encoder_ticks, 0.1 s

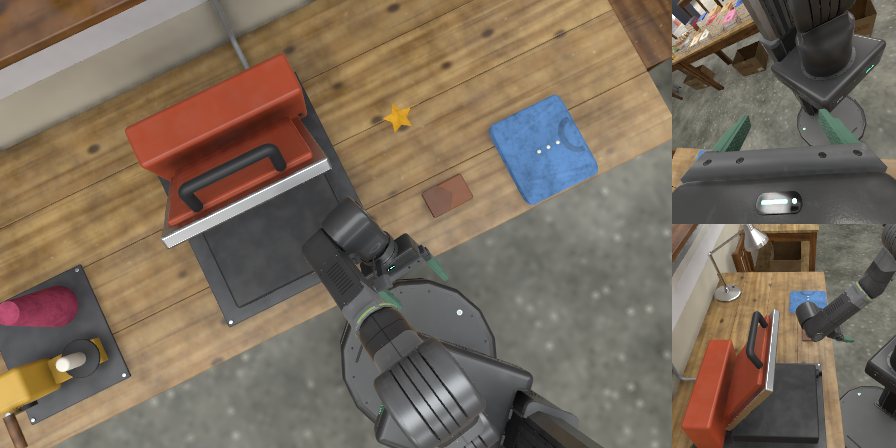R joints 35 33 101 -10 99 15, 206 -228 239, -75 30 -59, 57 75 -34, 99. Torso joints 531. Camera 364 -219 1281, 4 -7 -100, -95 -32 -1
2442,2423,3199,1929,3174,2224,99,531

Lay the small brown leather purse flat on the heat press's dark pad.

2432,2449,3223,1850,3113,2162,99,531
